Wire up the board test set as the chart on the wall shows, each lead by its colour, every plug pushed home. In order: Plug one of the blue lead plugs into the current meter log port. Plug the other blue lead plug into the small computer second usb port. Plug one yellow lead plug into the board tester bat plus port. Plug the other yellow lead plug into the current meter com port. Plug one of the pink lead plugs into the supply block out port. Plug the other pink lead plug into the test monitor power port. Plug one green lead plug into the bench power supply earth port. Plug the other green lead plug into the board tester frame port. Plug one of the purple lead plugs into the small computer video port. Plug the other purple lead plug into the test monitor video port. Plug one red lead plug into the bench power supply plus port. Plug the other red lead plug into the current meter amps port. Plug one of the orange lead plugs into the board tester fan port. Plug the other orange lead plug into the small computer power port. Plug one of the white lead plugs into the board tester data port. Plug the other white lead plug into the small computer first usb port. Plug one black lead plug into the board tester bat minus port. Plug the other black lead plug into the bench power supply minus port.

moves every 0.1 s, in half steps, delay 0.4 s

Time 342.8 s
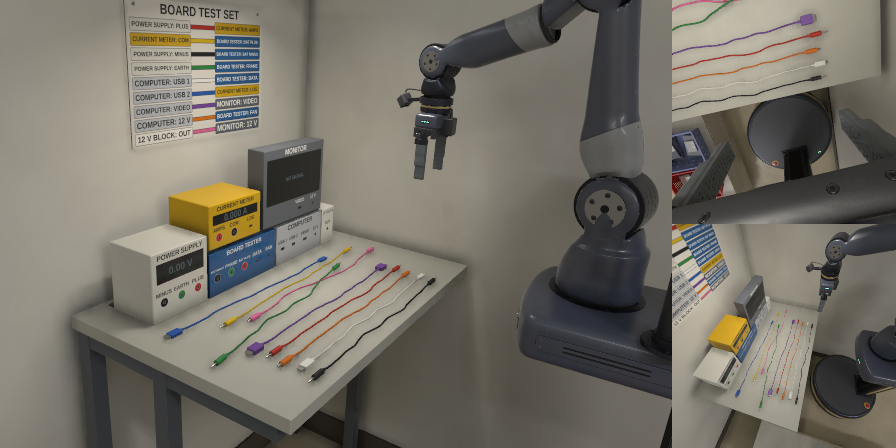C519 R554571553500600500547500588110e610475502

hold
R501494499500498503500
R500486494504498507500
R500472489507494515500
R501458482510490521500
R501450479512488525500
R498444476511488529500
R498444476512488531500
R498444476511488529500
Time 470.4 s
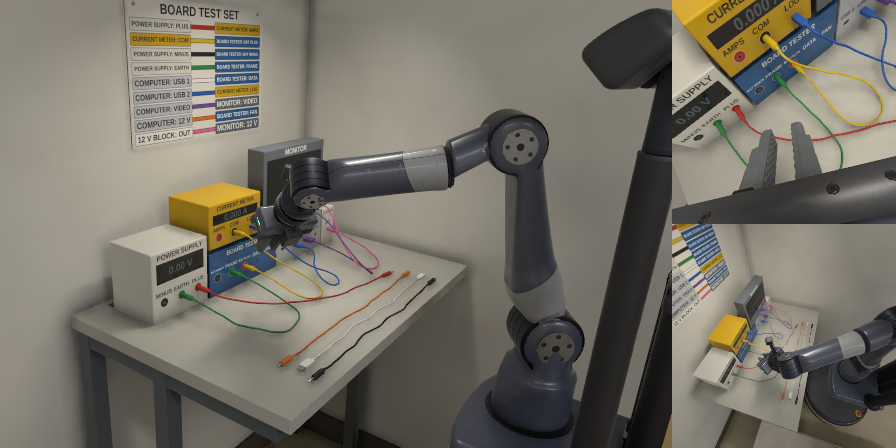C519 R475603520467573560588500548018e577539484

R578500575498536499500
R579498577498538499500
R579500574500538500500
R579500574500538500500
R578500575500538500500
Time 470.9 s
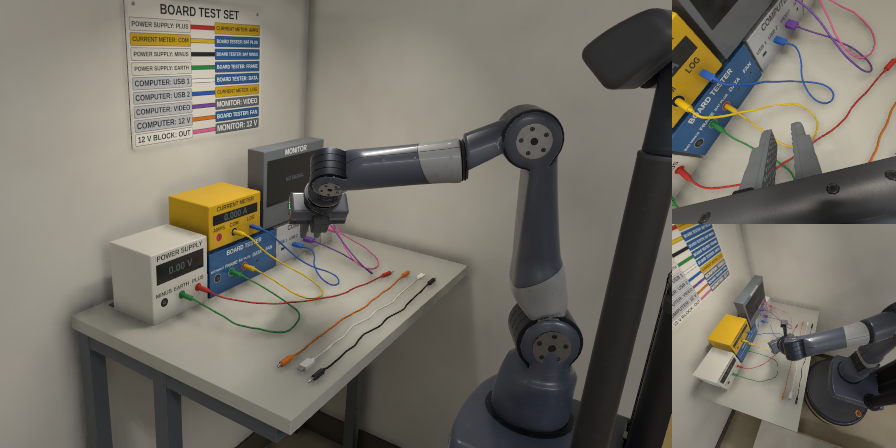C519 R496602539489573567599500515018e583537487

R576500574501536498500
R571506567501536498500
R567516561500536500500
R556534552500536500500
R549552544500536500500
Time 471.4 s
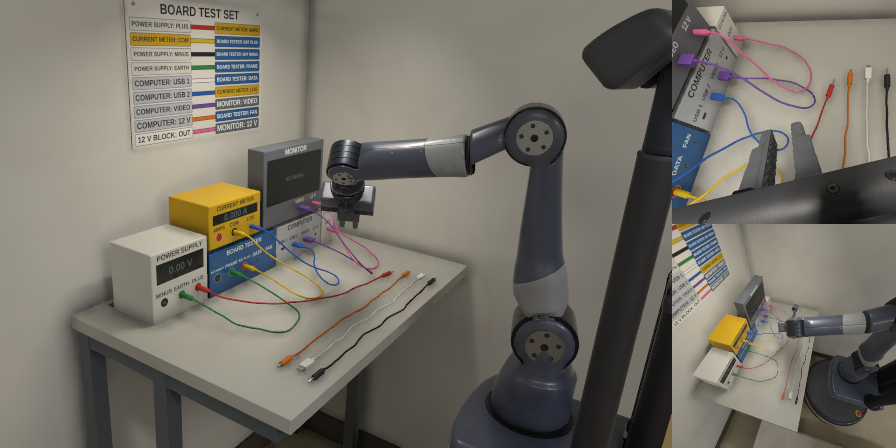C519 R517602559513574566598500480018e585537490

R541574535500538500500
R532590524500538500500
R521588515500532500500
R516576508500526500500
R512556507500516500500
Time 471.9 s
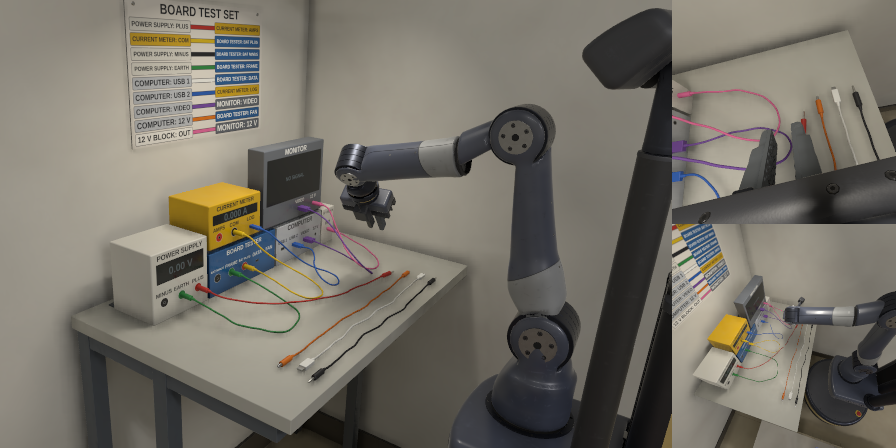C519 R533612573535574558585500448018e578539498

R508542506
R507528504
R504512501
hold
hold
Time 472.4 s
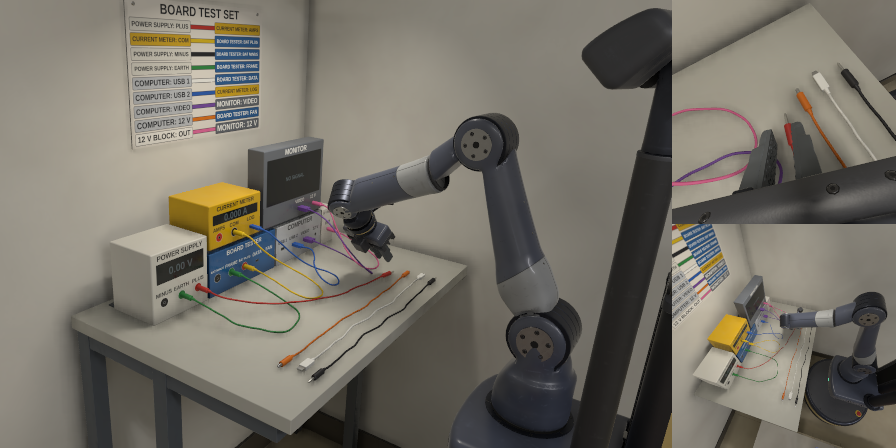C519 R538631577547574548571500430018e569544506

hold
R505512504499500502500
R509526508
R508532506499498502500
R504528501
R503516500
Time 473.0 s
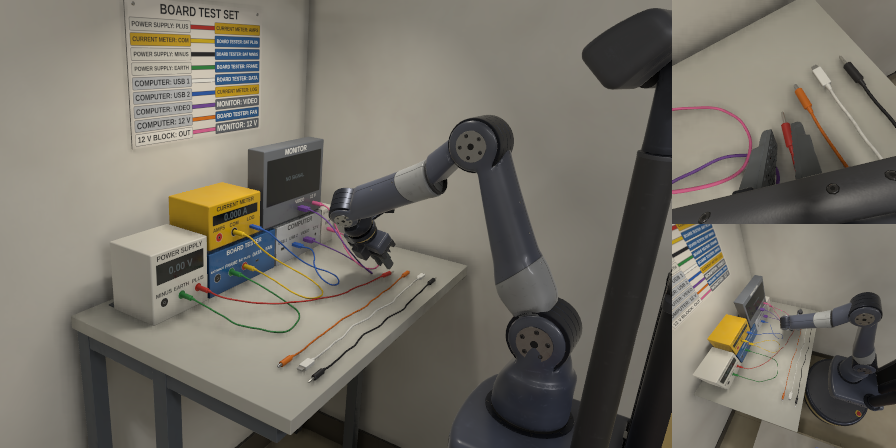C519 R539635577547574548571500430018e568545508

hold
hold
R500498500500500500482
hold
hold
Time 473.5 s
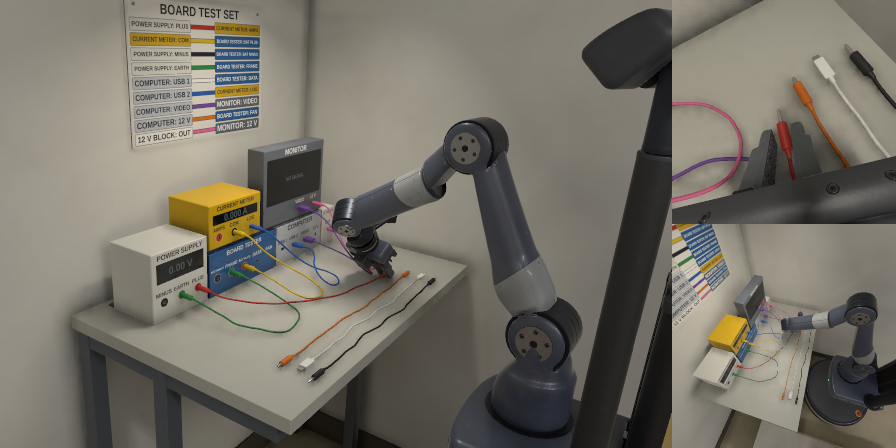C519 R540641578546575547572500430018e567547510

hold
hold
hold
hold
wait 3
R501482498
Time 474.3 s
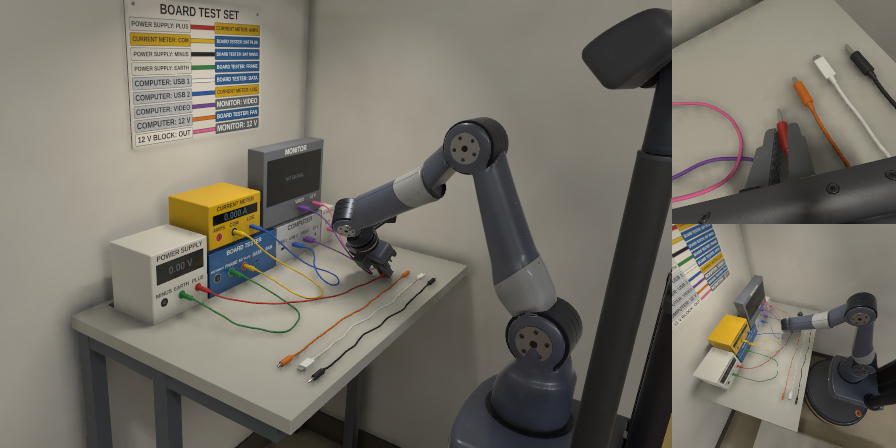C519 R540641578546575547572500430010e566547510

R501460498500498500500
R495440496500486500500
R490428494500474500500
R485418490500466500500
R483414489500464500500
R479418488500462500500
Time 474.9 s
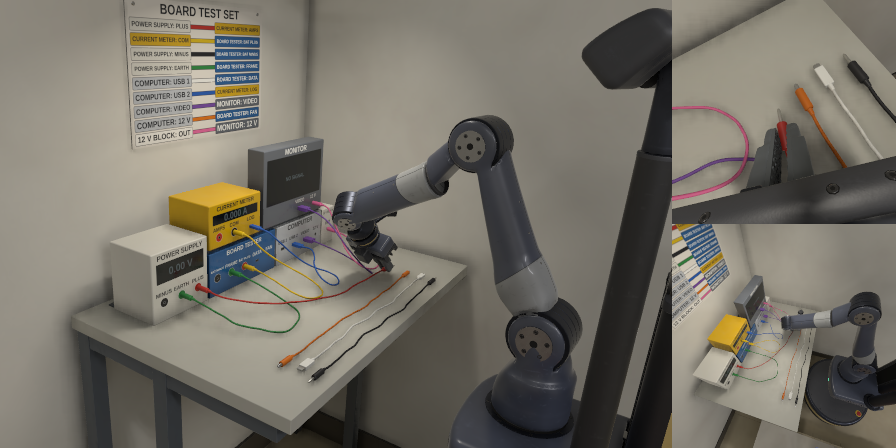C519 R540636578546575548573500432009e568545508

R474426484500462500500
R465436479500462500500
R458448475500462500500
R452460470500462500500
R446472468502464501500
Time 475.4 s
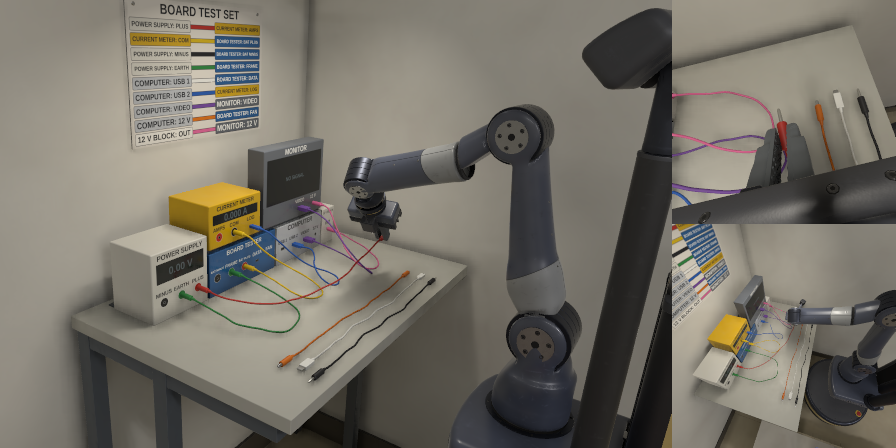C519 R534612574525575561593500462009e584537495

R435482462502462501500
R429492457500462500500
R426498454499462502500
R425500456499462502500
R425500456500462500500
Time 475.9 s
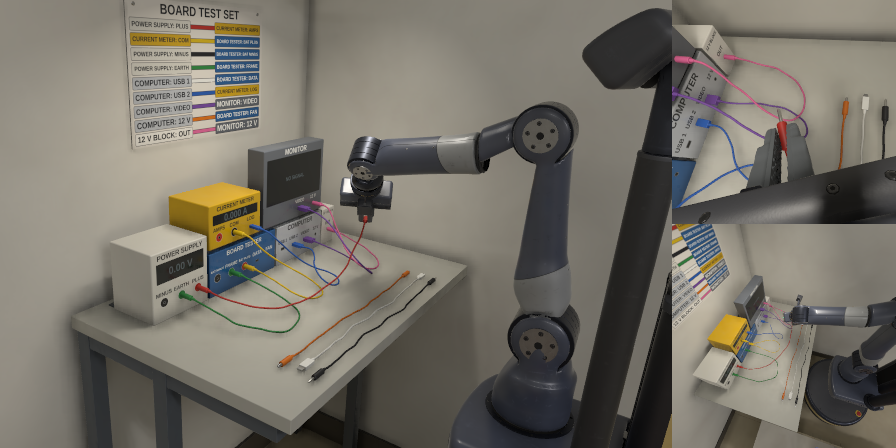C519 R520602566503574567600500497009e590536490

R425502453500460500500
R426502454499462502500
R426502454499462502500
R425504456500462500500
R423504454500462500500
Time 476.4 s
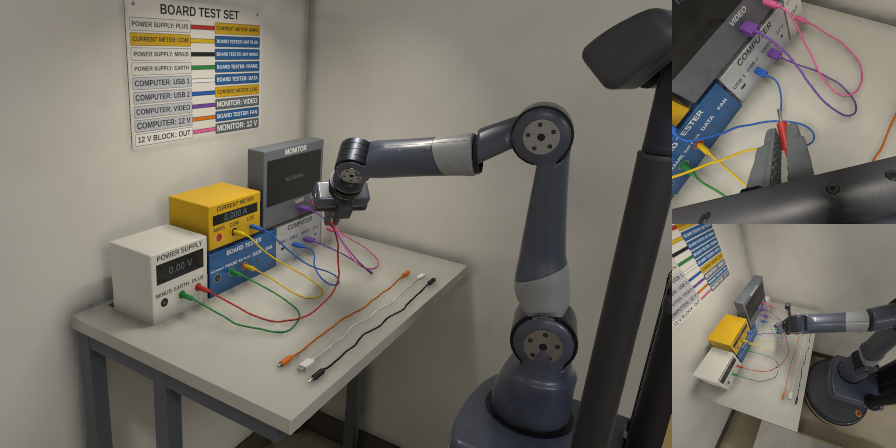C519 R501602555481574564596499529009e588536489

R426504454500462500500
R426504454499460502500
R428506455499462502500
R427504457499464502500
R438506469502470501500
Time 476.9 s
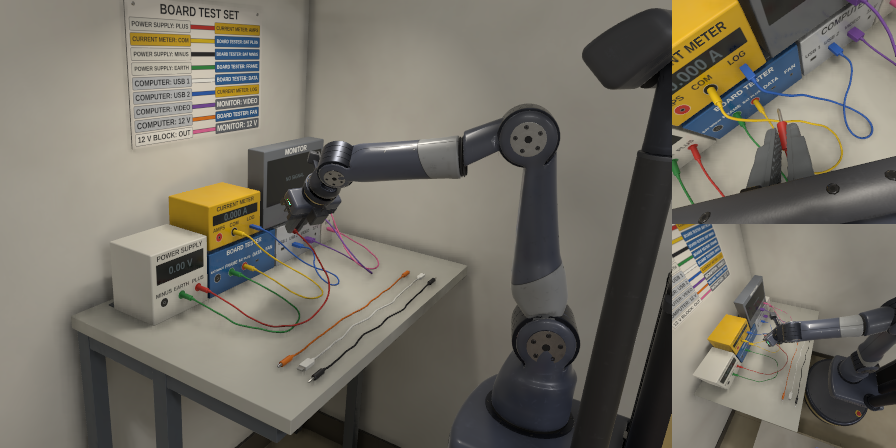C519 R477603541458575552577499564009e580538489

R450508485502478501500
R459510499499488502500
R464512512
R469512518
R475508518
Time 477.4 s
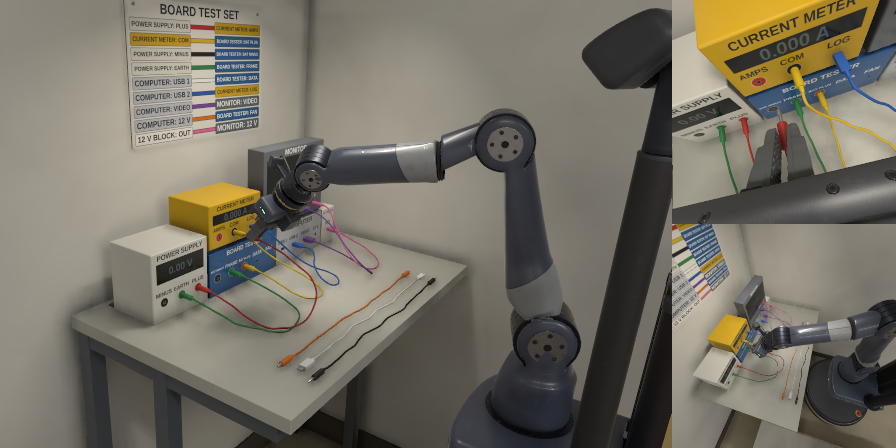C519 R459605532445574538555499583009e571541491

R487504510
hold
hold
hold
R495498503500498500500
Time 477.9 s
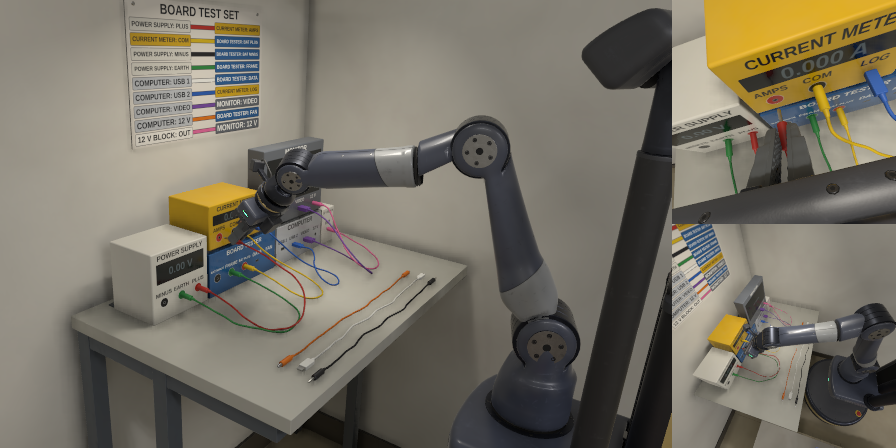C519 R452608536444575536554499584009e564544493

R486498507501498498500
R483500512
R483500512
R484498513
R483498512500500503500
R481498513502500504500
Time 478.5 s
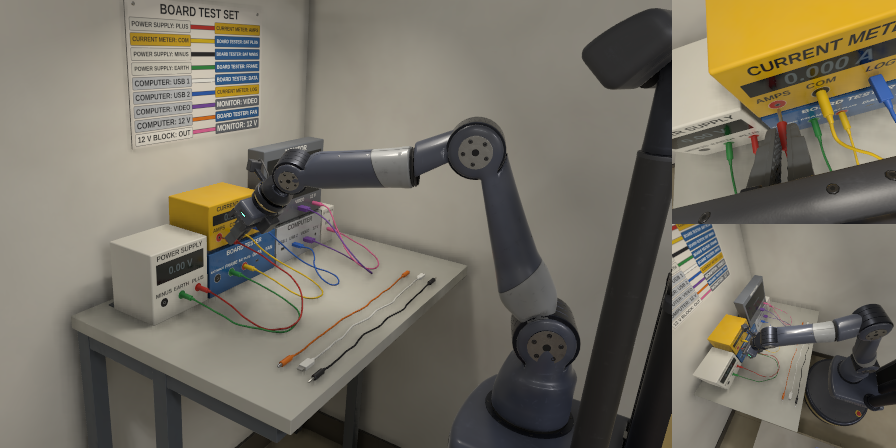C519 R449608537444575536553499585009e561546494

R478498513
R480498515
R487498510
R496498505
R503498500500500503500
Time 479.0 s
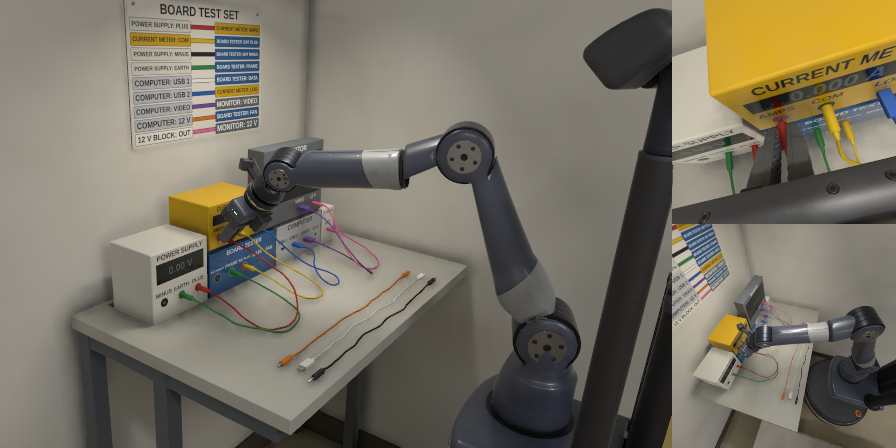C519 R446608538445576536553498585009e557548495

R504498498
hold
hold
R504498498500500500510
R504498498500500500508
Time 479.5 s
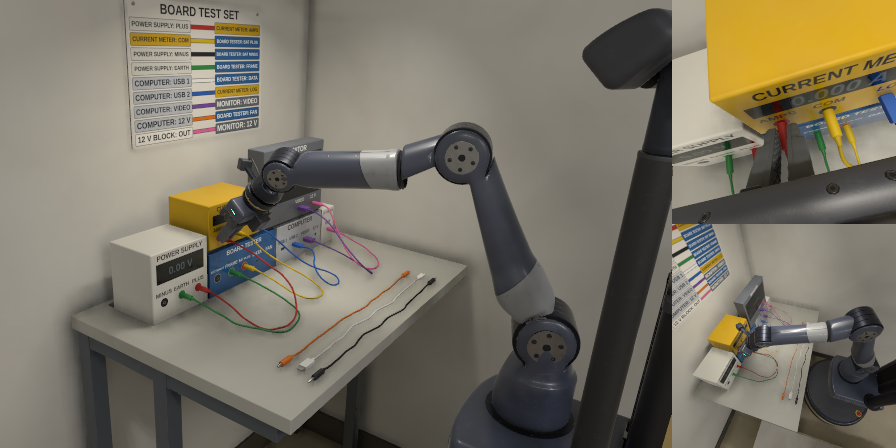C519 R446608539445575536553499585010e558547495

hold
hold
R510492498
R522484490
R543474483499502502500
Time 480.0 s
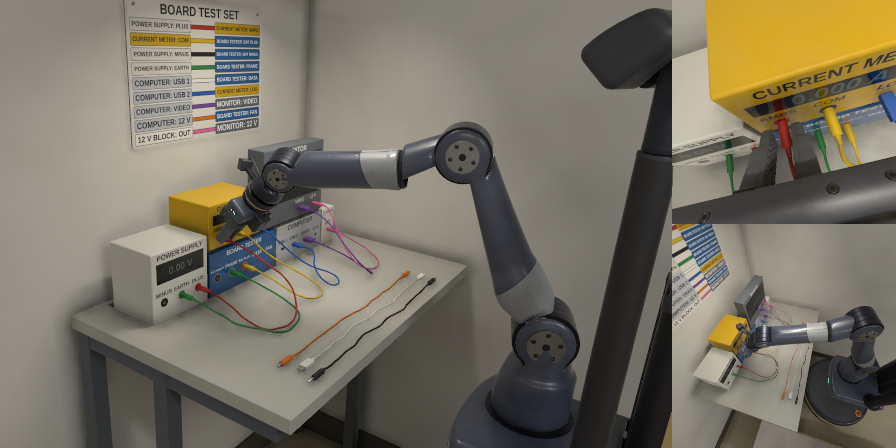C519 R446608539445575536553498585018e558547495

R565466484500508500500
R579470498500518500500
R586484519500530500500
R583496535500536500500
R586498540500538500500
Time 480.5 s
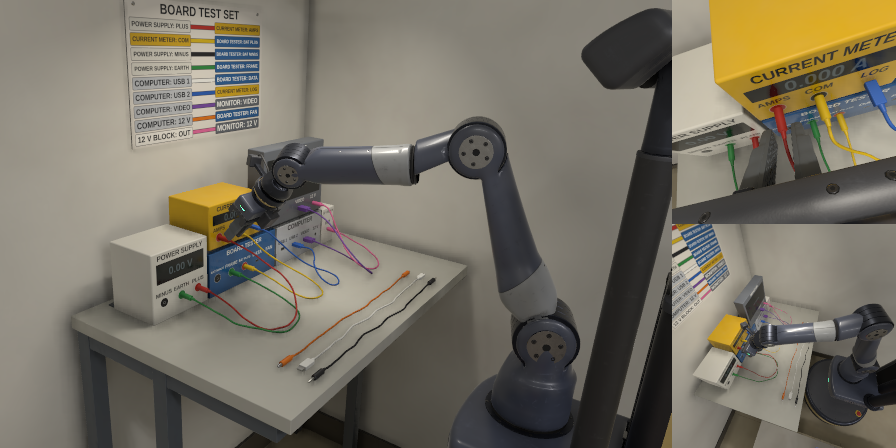C519 R452605536445575536554499584018e563544493

R583498541500538500500
R586498543500540500500
R583500541500538500500
R585500539500538500500
R586500540501538498500
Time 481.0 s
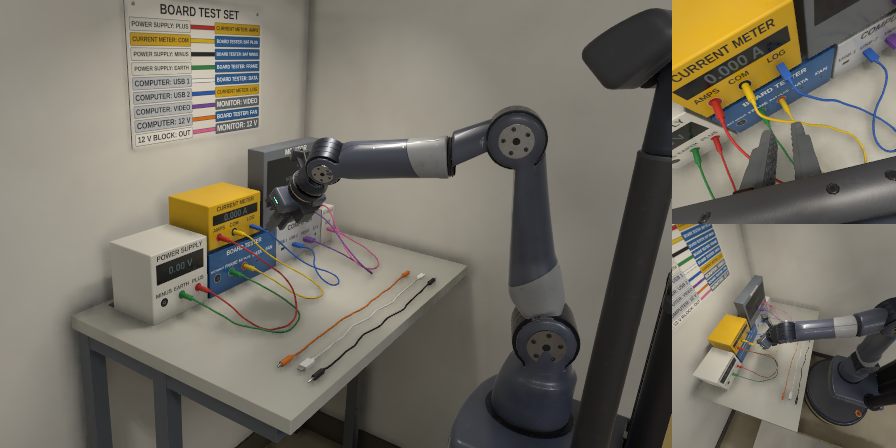C519 R477602544459575553579499562018e580538490

R586498540501538498500
R586498540500538500500
R583500541500538500500
R583500541501538498500
R585500539500538500500
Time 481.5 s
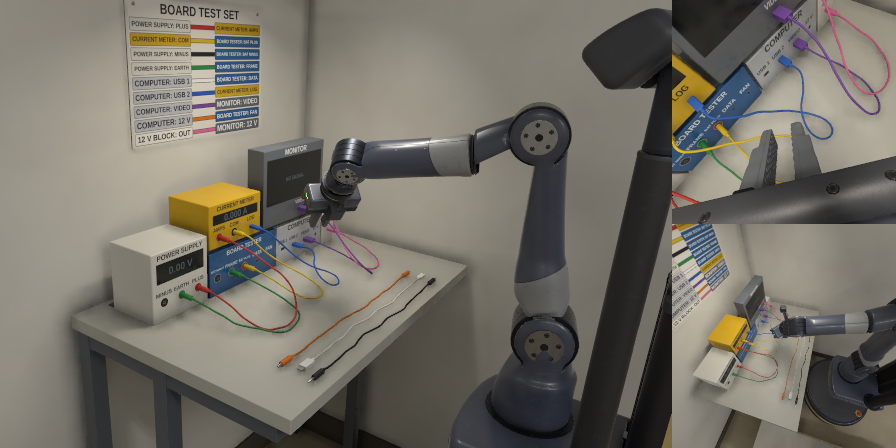C519 R500602554480574564595499530018e588536488

R583500538500538500500
R579504537500538500500
R571512533501538498500
R565522531501538498500
R558536527500538500500
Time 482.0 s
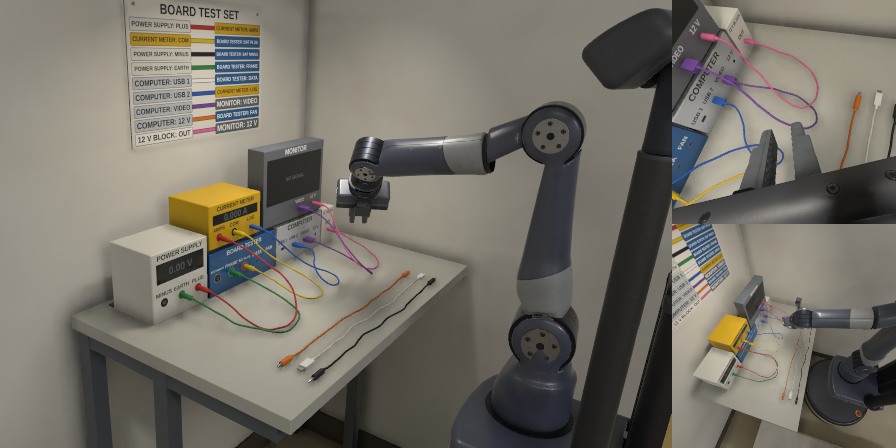C519 R521602564501574567600500499018e593535488

R550552524500538500500
R540568518500538500500
R530582514500538500500
R521580509501534498500
R516570508501528498500
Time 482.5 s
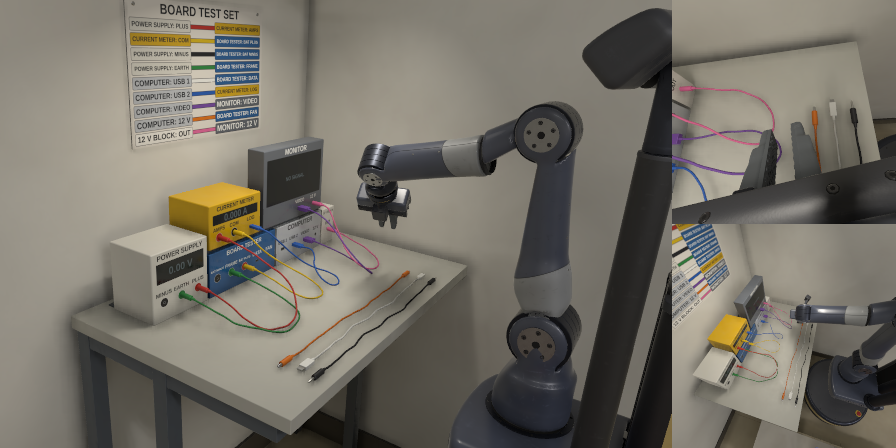C519 R540610572526574562592500460018e589536492

R510552506500518500500
R509540505499508502500
R506530502
hold
hold
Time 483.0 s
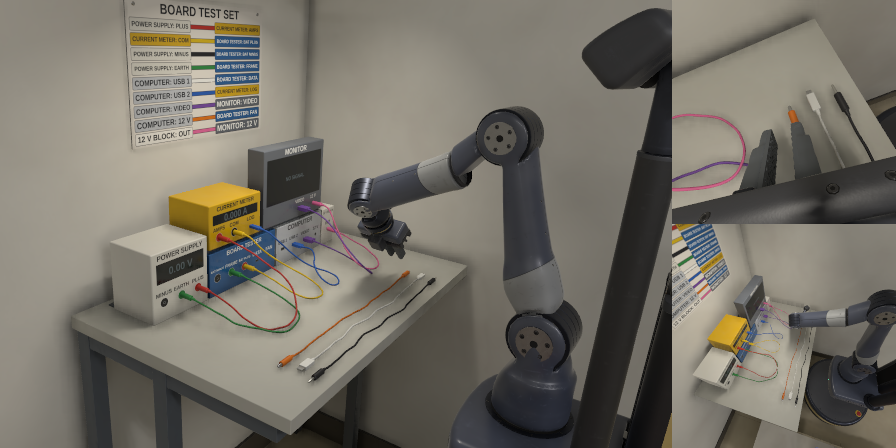C519 R545629575543574552577500437018e577540502

hold
R506504505500496500500
R512510510497492500500
R523516516497486500500
R527520517497484503500
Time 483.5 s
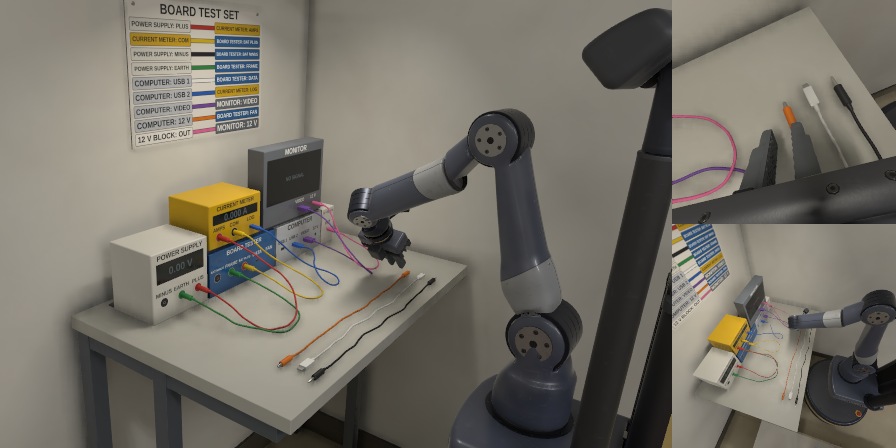C519 R546633576543574552577500436018e576541503

R521522512497488503500
R512522507
R505520504500498500500
R502518501
hold
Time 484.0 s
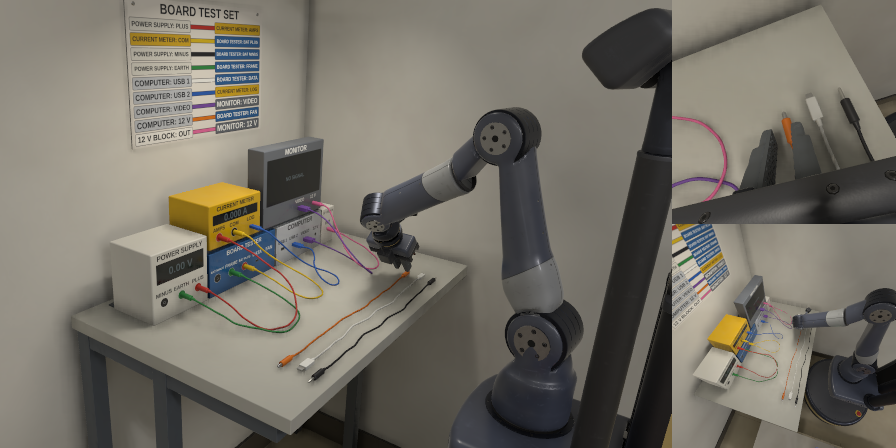C519 R551638579536576554583500444018e579540504

hold
hold
R500500500500500500483
hold
hold
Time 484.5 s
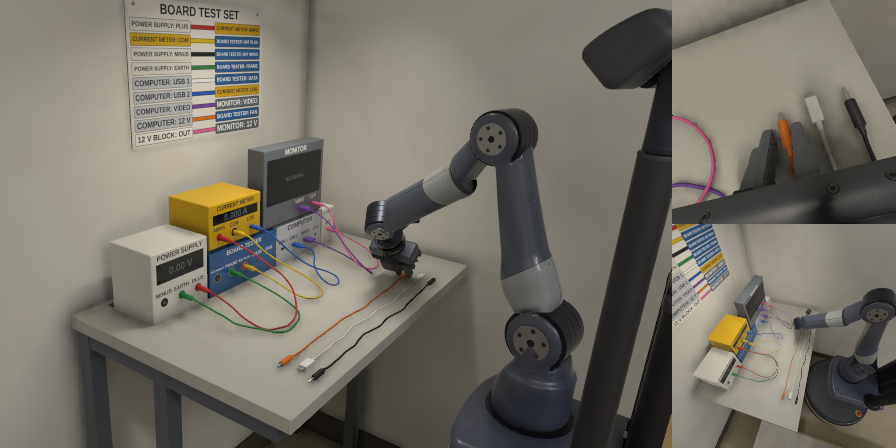C519 R552641580536576554584500445018e577541505

hold
hold
hold
hold
hold
R501482498
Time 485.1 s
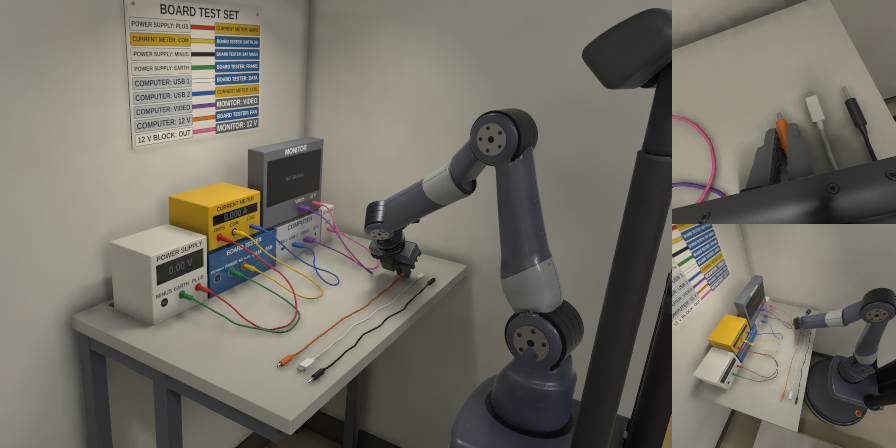C519 R551641580536576554584500445010e577541505

R498462499500498500500
R493442499500486500500
R487426500500474500500
R483414499500466500500
R478414498501464498500
R476414498503464500500
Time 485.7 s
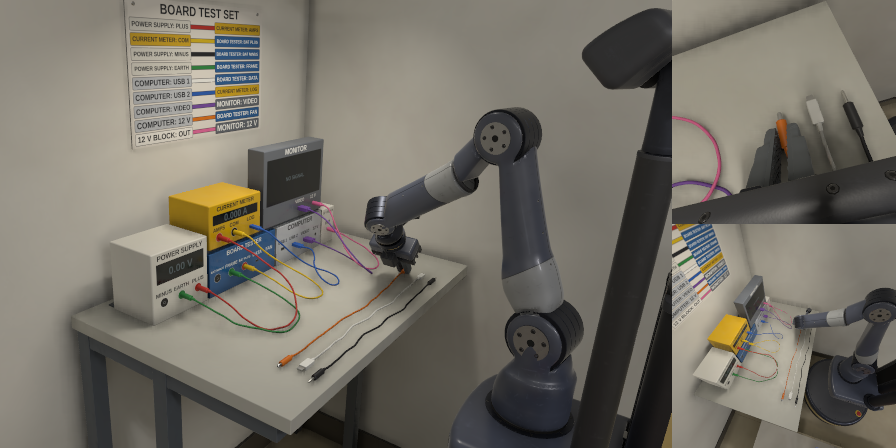C519 R551637580536576555584500446010e579540504

R471422497502464501500
R463434498500464500500
R453444497501462498500
R440462494503464500500
R425474493502464501500
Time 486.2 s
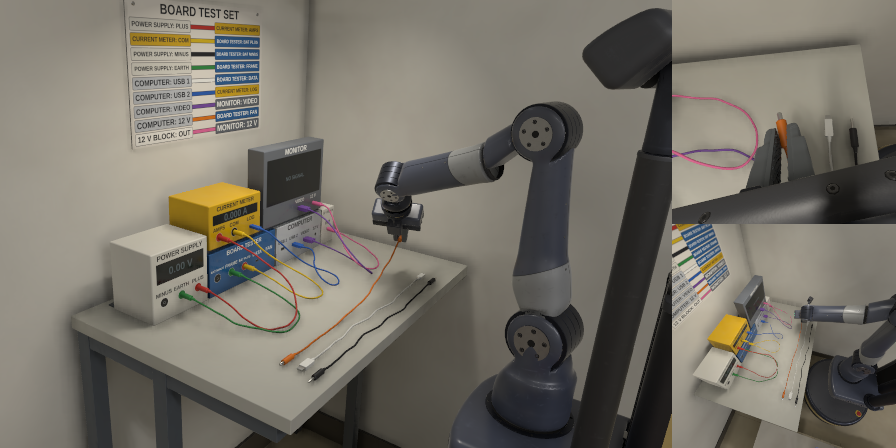C519 R545614579516575564597499476010e595535490

R414488491500462500500
R411498491500462500500
R407500490502462501500
R408500491502462501500
R410502490502462501500
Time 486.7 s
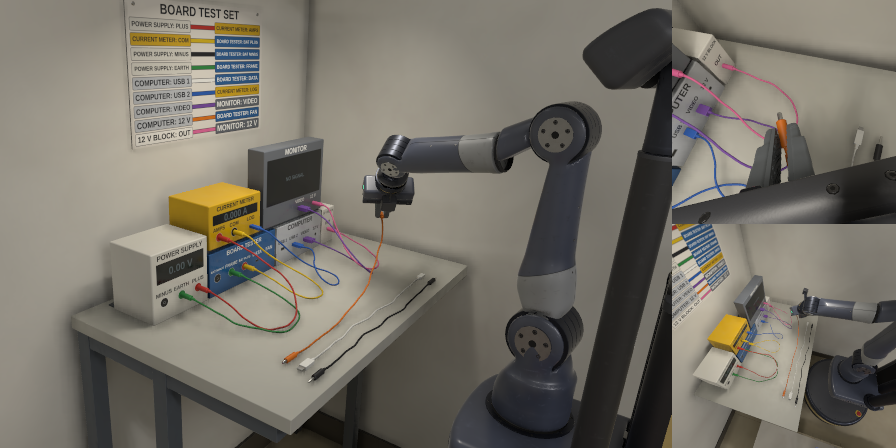C519 R529602578494574567599499510010e595535489

R414506491500462503500
R423518493500464503500
R434532495502462501500
R450550495502462501500
R464564496499464502500
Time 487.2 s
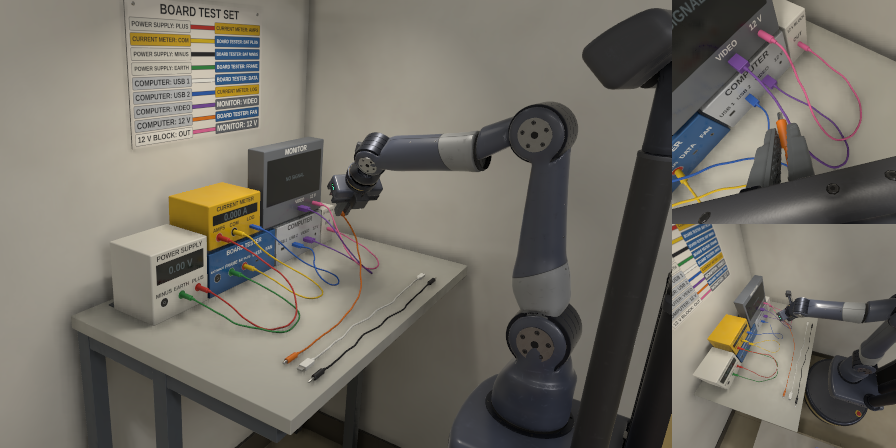C519 R504602575471574561590498544010e587537494

R471578497499464502500
R476582498502464501500
R474568497502470501500
R470550496500478500500
R461536494500488500500
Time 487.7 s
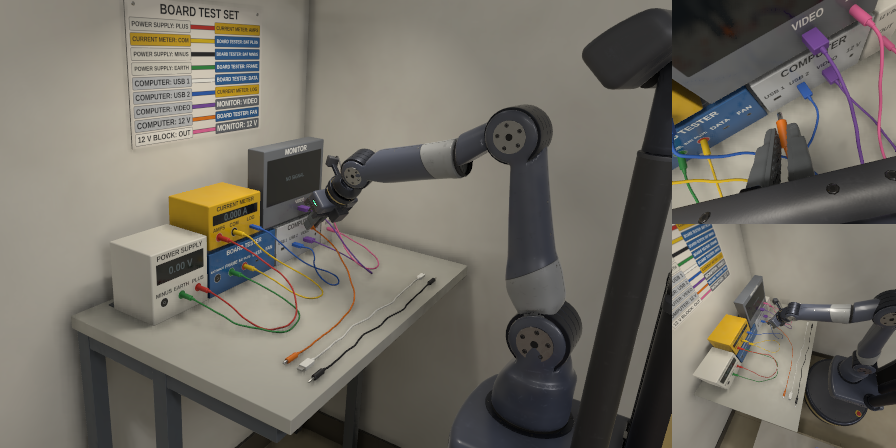C519 R490613574453573549572499570010e580539499

R457522495
R460514495
R467510496
R481504497
hold
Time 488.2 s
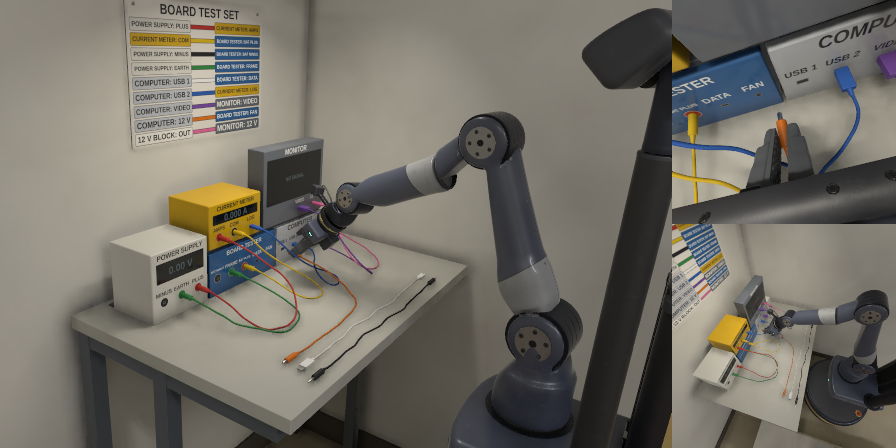C519 R480631573443573537553499585010e569545508

hold
hold
R496498502498498496500
R491496505497498495500
R488496508
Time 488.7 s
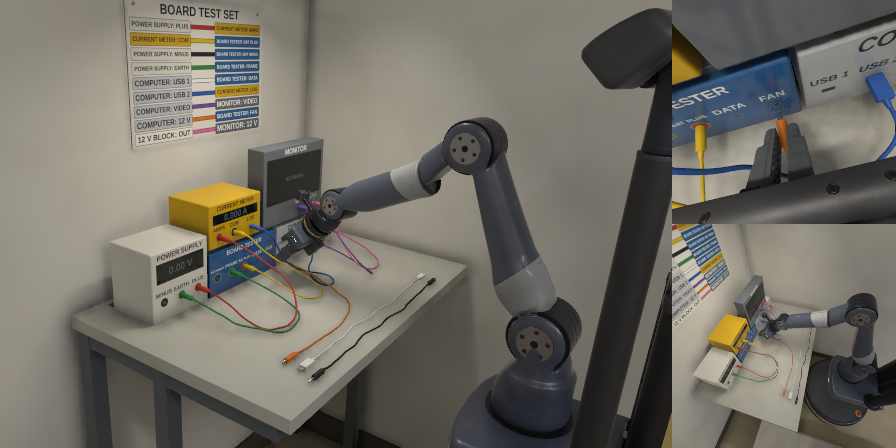C519 R474633573442573537553499585010e566546509

R487498510498500499500
R487498510500500500500
R484498510
R483498512
R481498513502500504500
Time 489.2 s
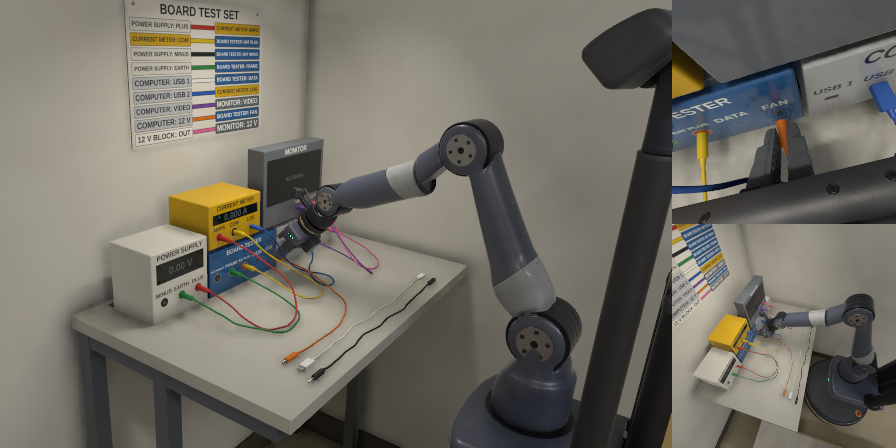C519 R471632574444575535552499585010e564548510

R484498510
R487498510
R493498505503500503500
R503498500502500501500
R504498498
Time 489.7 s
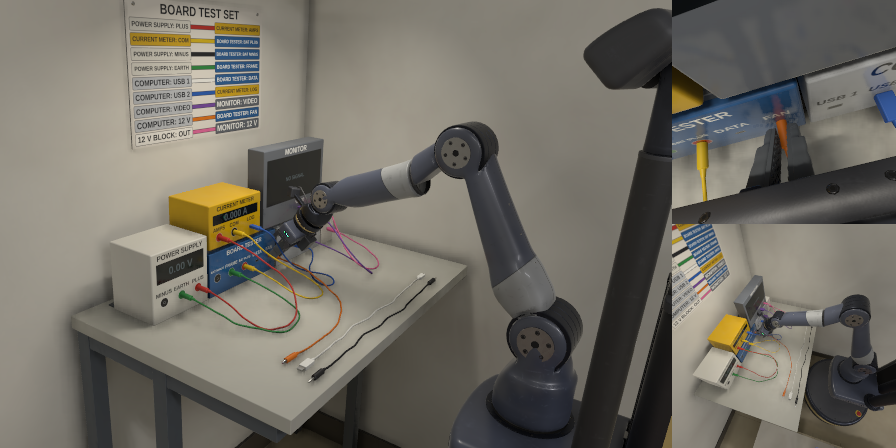C519 R469632575445576535552499585010e562549511

hold
hold
R503498500500500500510
R503498500500500500508
hold
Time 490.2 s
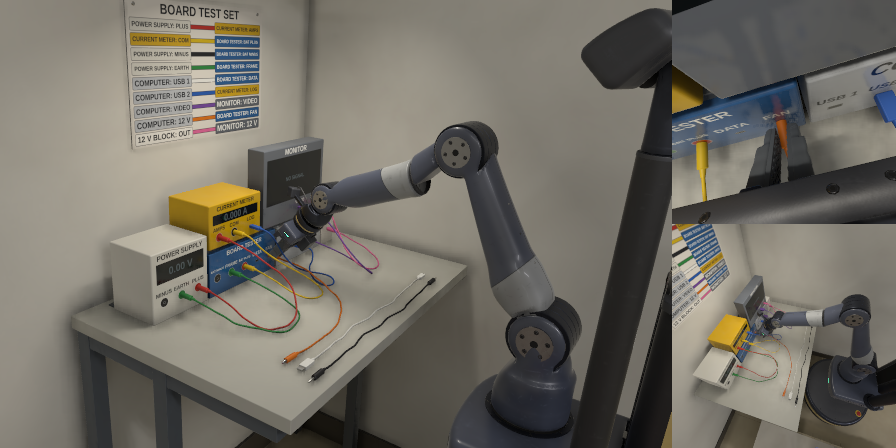C519 R469632575445576535553499585010e563549511

hold
R508494496
R522486492
R543470486500498500500
R563450477500494500500
R571436465500484500500
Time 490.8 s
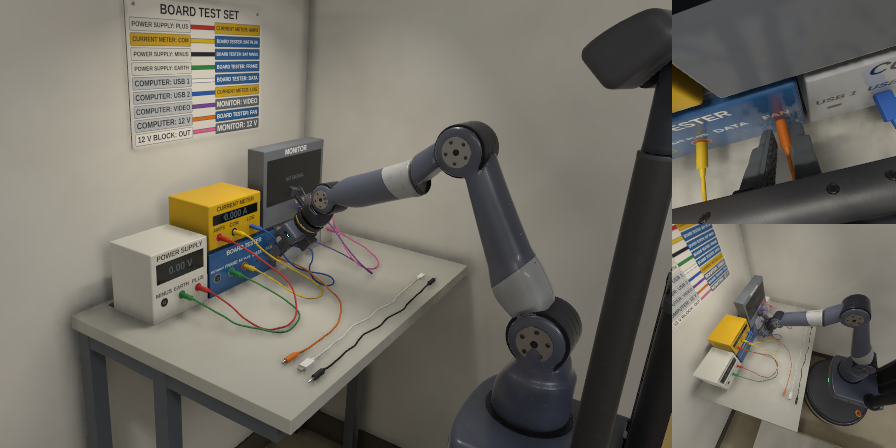C519 R470632575445576535553499585018e563549511

R564426454500474500500
R556424445500466500500
R550428440500462500500
R542436431500462500500
R531448422499462502500
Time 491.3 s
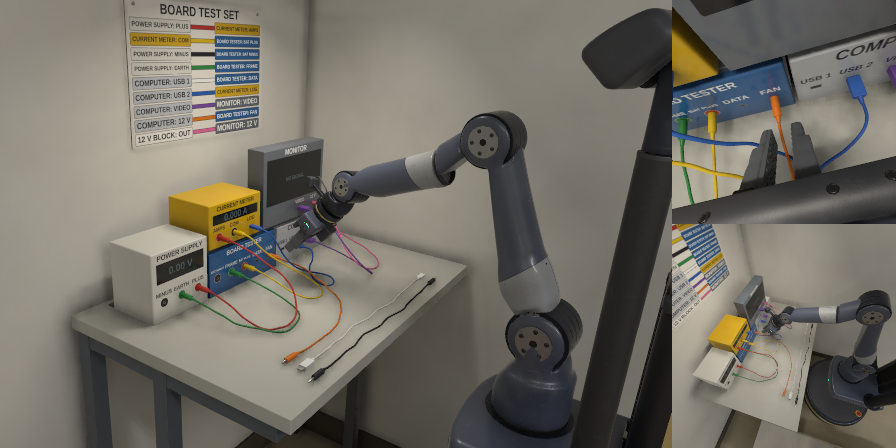C519 R484621569442576530545499589018e579540502

R517464410499462502500
R504478402500460500500
R496490395498462499500
R492496391498462499500
R488498386500462500500
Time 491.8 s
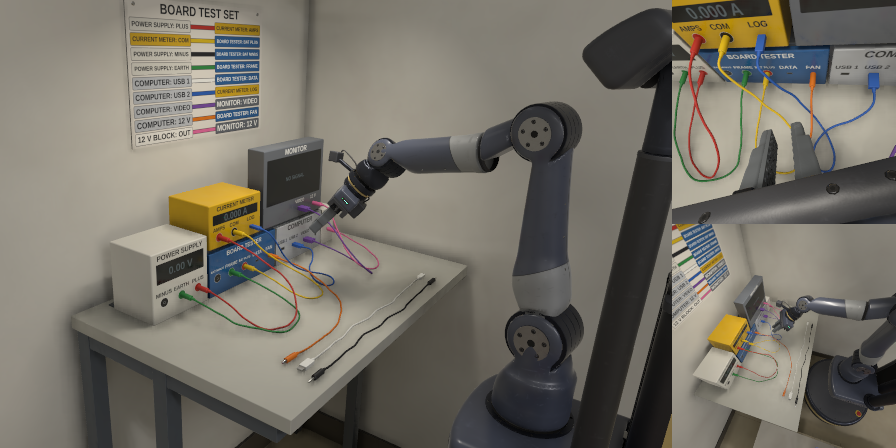C519 R495604550435575509513499599018e594535490

R487500388499462502500
R488500386499462502500
R487500390499462502500
R489506392498462499500
R490514403498462499500
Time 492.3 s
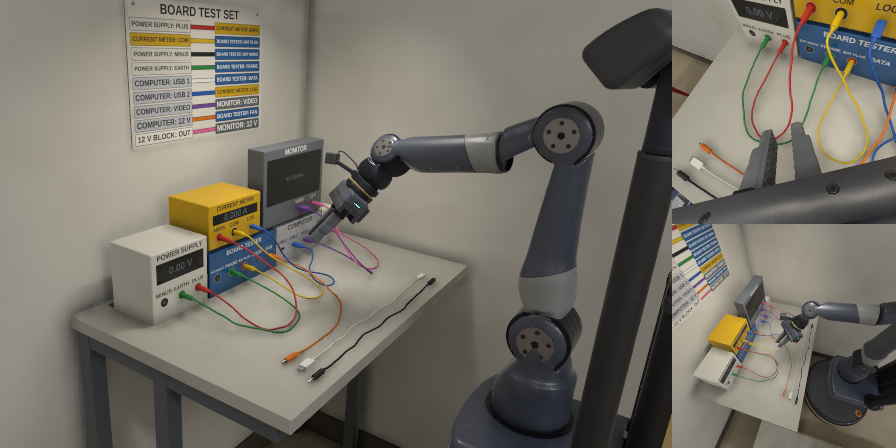C519 R492602521436575486478498597018e599535485

R492530415499462502500
R495552428499462502500
R498572443497464500500
R501590459497464500500
R502590473500468500500
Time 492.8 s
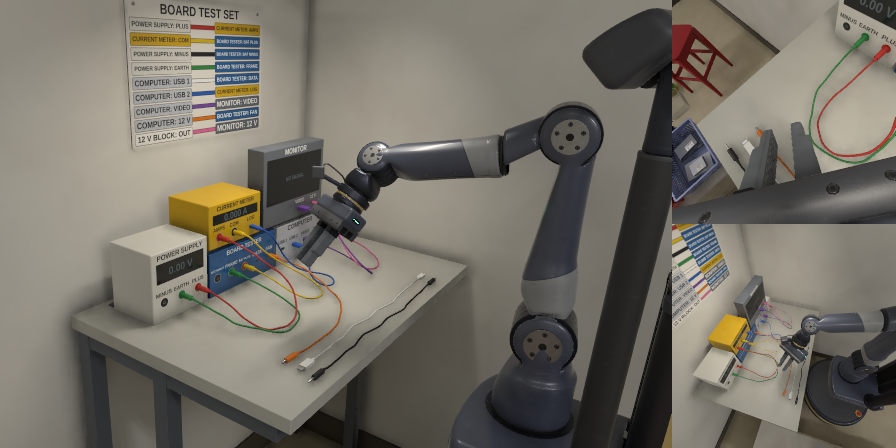C519 R489604495443575467448499586018e598535485

R503578481500474500500
R502560488500484500500
R499544492
R499528494500498500500
R501512498
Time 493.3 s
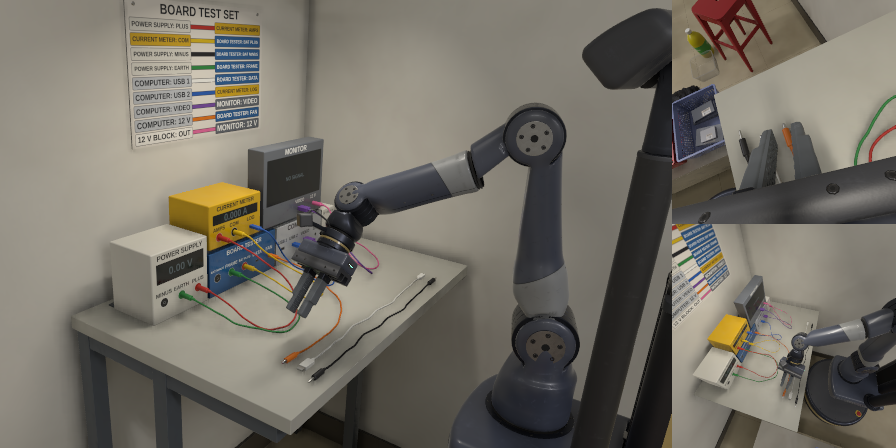C519 R488626480458575448421499562018e580538490

hold
hold
R498514496503502500500
R495528493504502498500
R497532495
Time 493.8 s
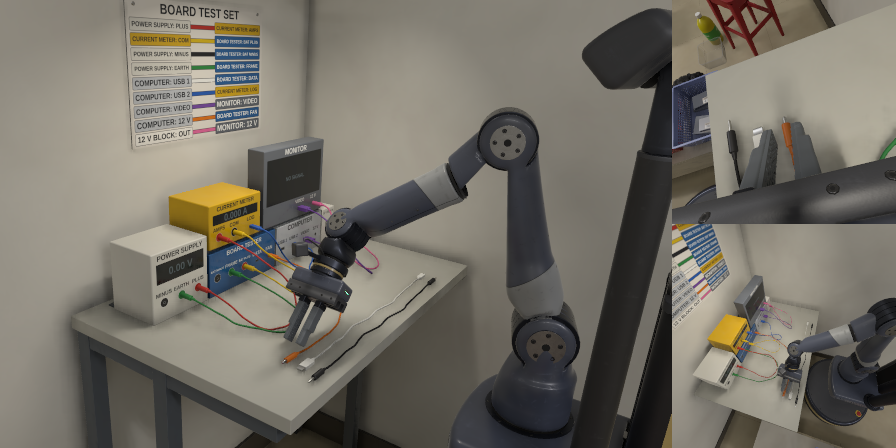C519 R488635478461575446418500558018e575540491

R500528500
R502516501
hold
R501500498502502501483
hold
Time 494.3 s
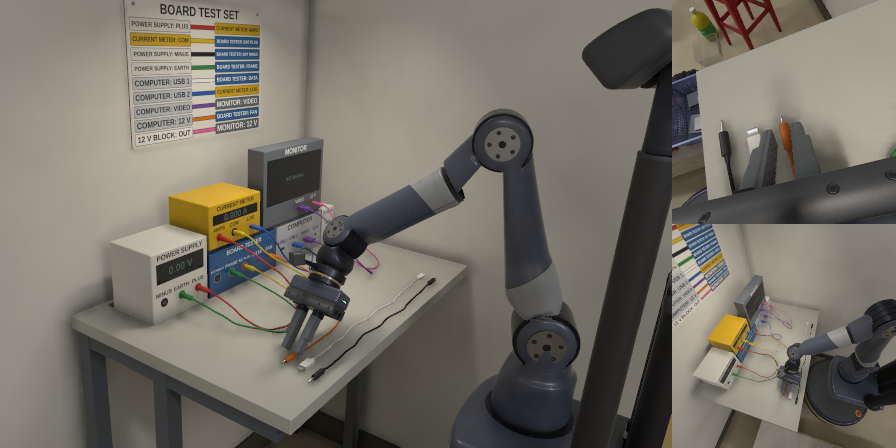C519 R487639477462576447419499558018e572541491

R500500500500500500500
hold
hold
hold
R502482501
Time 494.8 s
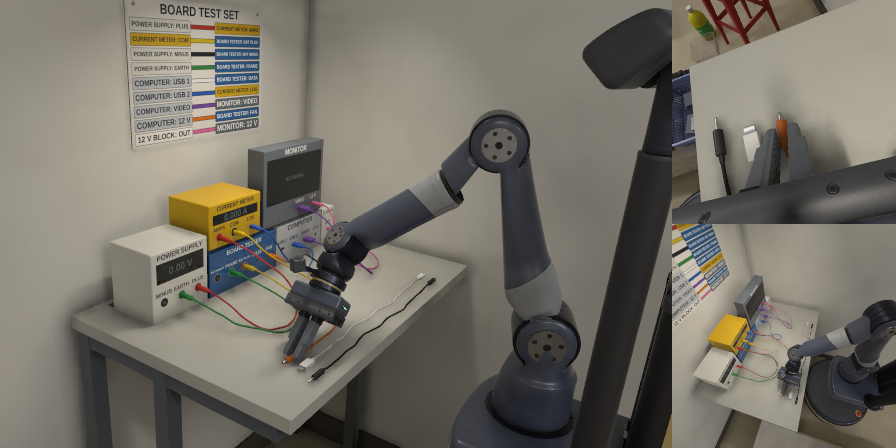C519 R487642477461576448419498559010e571541491

R502460504500502500500
R504428511500510500500
R505404519500518500500
R507394526500524500500
R506396534500526500500
